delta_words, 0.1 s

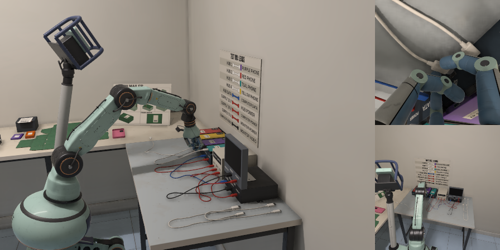R 23 683 1717, 14 98 10, 90 -17 40, 23, tips 0 28 102, 14 4 136, -14 5 136. Base. Camera 710, -1 30 95, 100 2 0

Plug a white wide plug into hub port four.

R right 2 down 1 near 1 tipnear 2 cw 7 tipleft 1 close 15t500500499i491498495m510500495 B500500500
